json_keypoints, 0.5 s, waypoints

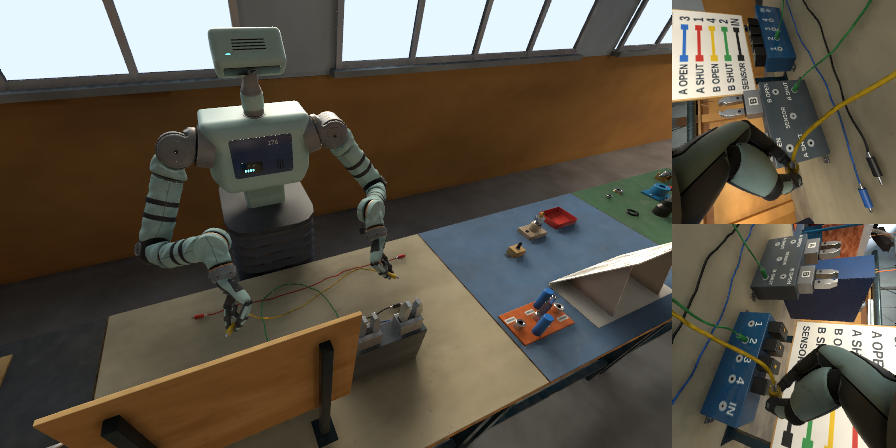R 492 -181 189, 52 -43 -74, 65 76 2, 2, tips 13 29 104, 13 50 105, 6 38 53. L 449 285 150, 53 46 -71, -67 74 -1, 2, tips 13 -29 104, 14 -50 106, 6 -37 53. Base. Camera 957 -119 863, -71 30 -64, 37 93 3
{"right": {"points": [429.9, -129.8, 278.0, 484.7, -189.8, 189.0, 499.3, -172.8, 189.3], "thumb": [13.1, 28.9, 104.0], "index": [13.1, 49.6, 105.0], "middle": [5.7, 38.2, 52.8]}, "left": {"points": [385.3, 229.2, 235.1, 441.6, 293.0, 149.8, 456.2, 276.8, 150.1], "thumb": [12.8, -29.2, 104.2], "index": [13.9, -49.9, 105.5], "middle": [5.7, -37.3, 53.1]}, "base": [0.0, 0.0, 0.000]}

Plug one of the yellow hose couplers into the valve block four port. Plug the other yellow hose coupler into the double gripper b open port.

{"right": {"points": [467.9, -157.0, 257.4, 541.0, -192.6, 168.6, 548.0, -173.9, 169.1], "thumb": [14.9, 43.7, 98.8], "index": [15.5, 34.5, 99.1], "middle": [5.7, 37.7, 53.2]}, "left": {"points": [426.1, 150.5, 246.3, 501.7, 188.1, 160.4, 508.9, 169.5, 160.9], "thumb": [14.4, -44.6, 98.7], "index": [15.5, -34.6, 99.5], "middle": [5.7, -37.3, 53.8]}}
